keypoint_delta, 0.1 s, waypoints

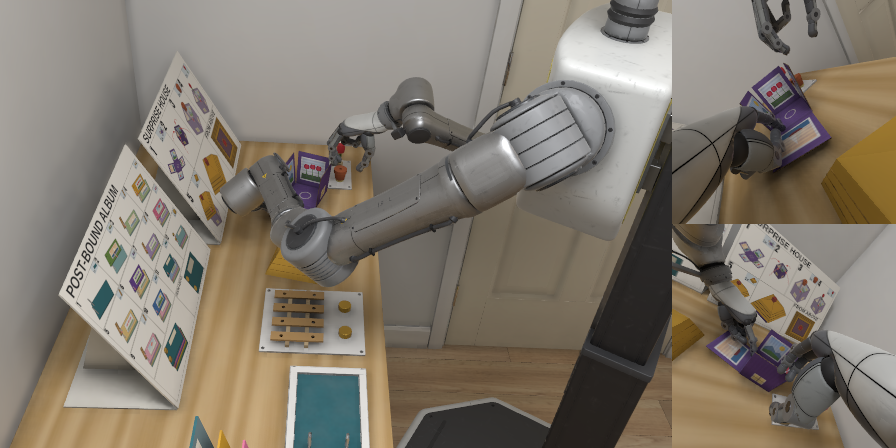R 82 865 1358, -12 99 4, -94 -13 32, 40, tips 14 23 134, 26 81 135, 7 78 135, -11 44 71. L -84 982 1280, 6 97 23, -26 24 -93, 0, tips 27 -85 102, 31 -118 131, 5 -43 70, -11 -41 64. Base. Camera 975, 4 61 79, 100 -6 0

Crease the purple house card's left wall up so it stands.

R484498509488497503519502493t501508500i500489500m500489500r500500500 L500502500500501496500501496t500500500i500506502m501501499r500501501 B500500500
